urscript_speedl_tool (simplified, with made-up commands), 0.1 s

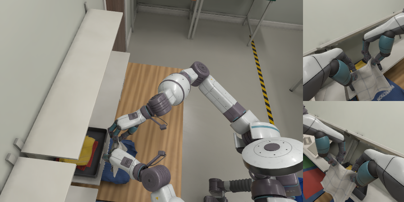R -89 960 471, -39 88 -25, -87 -45 -21, 0, tips 22 51 151, 30 72 154, 6 72 153. L -96 960 372, -35 89 30, 85 44 -30, 0, tips 24 -51 151, 30 -72 154, 5 -71 153. Base. Camera 2194, 5 81 58, 100 -7 0

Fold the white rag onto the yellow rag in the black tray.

right: speedl(in_tool([0.000, 0.000, 0.000, 0.00, 0.00, 0.00]), a=5)
right: rq_move(255)
right: set_thumb([0.000, 0.000, 0.000])
right: set_index([0.000, 0.000, 0.000])
right: set_middle([0.000, 0.000, 0.000])
left: speedl(in_tool([0.000, 0.000, 0.000, 0.00, 0.00, 0.00]), a=5)
left: rq_move(255)
left: set_thumb([0.000, 0.000, 0.000])
left: set_index([0.000, 0.000, 0.000])
left: set_middle([0.000, 0.000, 0.000])
set_base([0.000, 0.000, 0.00])
